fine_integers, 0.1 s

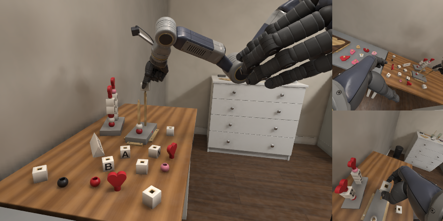R 583 -388 197, 38 -14 -91, -36 -93 0, 15, tips 15 26 124, 15 65 125, 6 45 62, -10 42 56, -22 42 51. L 445 160 320, 8 -80 -59, -99 -15 6, 96, tips 15 12 123, 21 -106 124, 4 -106 125, -13 -107 122, -28 -104 102. Base. Camera 644 400 321, -17 -94 -28, -98 17 2
58265,-38833,19702,29542,-5446,6243,1454,1534,2579,12393,1538,6542,12512,645,4525,6239,-995,4235,5617,-2175,4153,5093,44471,16028,32014,18036,-15075,8526,9600,1501,1195,12310,2112,-10563,12425,397,-10616,12531,-1257,-10691,12154,-2815,-10435,10223,0,0,0

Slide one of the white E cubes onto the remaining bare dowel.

58187,-38906,17827,29467,-5567,6299,8,1632,3944,12034,1734,5213,12123,646,4527,6231,-1006,4255,5601,-2137,4154,5082,44479,16012,32013,18033,-15079,8535,9600,1501,1195,12310,2112,-10562,12425,397,-10616,12531,-1257,-10691,12154,-2815,-10435,10223,0,0,0
